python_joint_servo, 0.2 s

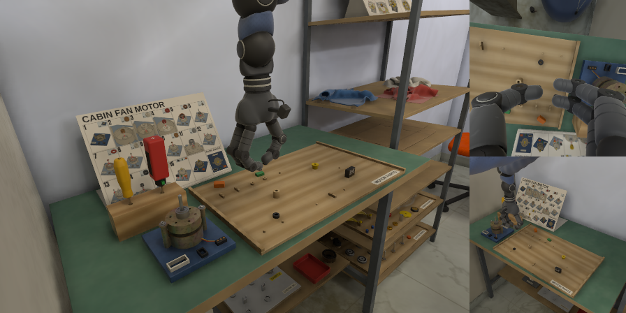R joints 103 28 -125 111 -59 1 76, 686 -120 155, -1 1 -100, -6 100 1, 15, tips 0 -20 159, 15 18 160, -15 18 160. Torso joints 894. Base. Camera 193 266 445, 78 -50 -39, -56 -82 -7
arm.servo_j([1.800, 0.484, -2.185, 1.931, -1.027, 0.026, 1.325])
arm.gripper.move(0.015)
arm.move_thumb(0.000, -0.020, 0.159)
arm.move_index(0.015, 0.018, 0.160)
arm.move_middle(-0.015, 0.018, 0.160)
torso.move(0.894)
base.move(0.000, 0.000, 0.000)

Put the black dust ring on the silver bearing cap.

arm.servo_j([1.723, 0.509, -2.193, 1.926, -1.009, -0.049, 1.085])
arm.gripper.move(0.016)
arm.move_index(0.015, 0.019, 0.160)
arm.move_middle(-0.015, 0.019, 0.160)
